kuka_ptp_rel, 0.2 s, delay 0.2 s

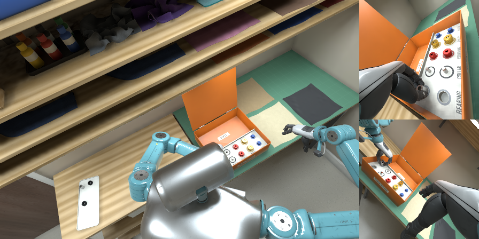R joints 90 77 -76 106 105 -63 -24, 471 -327 262, 0 0 -100, 63 78 0, 96, tips 15 -12 123, 21 106 124, 4 106 125. L joints 65 16 -93 119 21 -104 100, 387 12 79, 0 0 -100, -100 -7 0, 13, tips 14 -33 124, 21 -60 125, 4 -61 125. Torso joints 307. Base. Camera -56 -77 1178, 48 29 -83, 29 -94 -16

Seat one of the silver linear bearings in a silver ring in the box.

L: PTP_REL {A1 -0.08, A2 0.01, A3 -0.06, A4 -0.08, A5 -0.11, A6 0.09, A7 0.00}
L: GRIP(0.0)
L: SET_thumb({thumb_x 0.9, thumb_y 0.5, thumb_z -0.6})
